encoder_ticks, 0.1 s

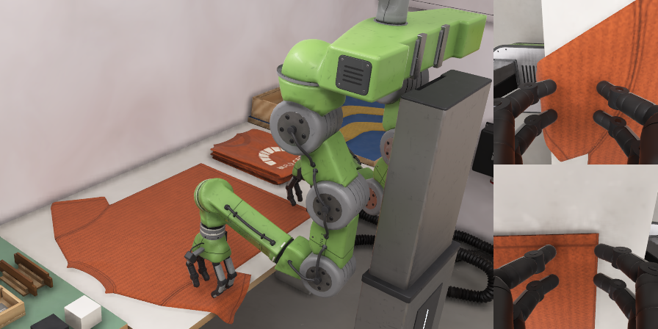R joints 18 -26 33 103 124 142 -74, 349 -286 840, 0 0 -100, -100 0 0, 39, tips 18 -28 147, 18 28 147, -18 28 147, -18 -28 147. L joints 7 -31 19 123 124 143 -62, 290 221 840, 0 0 -100, 100 1 0, 41, tips 18 29 146, 18 -28 146, -18 -28 146, -18 28 146. Torso joints 749. Base. Camera -499 1148 1776, 54 -72 -44, -78 -63 6
2255,1757,2419,3219,3464,3666,1206,39,18,-28,147,18,28,147,-18,28,147,-18,-28,147,2123,1692,2263,3443,3461,3672,1343,41,18,29,146,18,-28,146,-18,-28,146,-18,28,146,749,0,0,2048

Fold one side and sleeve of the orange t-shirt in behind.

2255,1760,2409,3221,3473,3654,1215,40,18,-28,147,18,28,147,-18,28,147,-18,-28,147,2124,1695,2252,3443,3475,3654,1355,42,18,29,146,18,-29,146,-18,-29,146,-18,29,146,749,0,0,2048
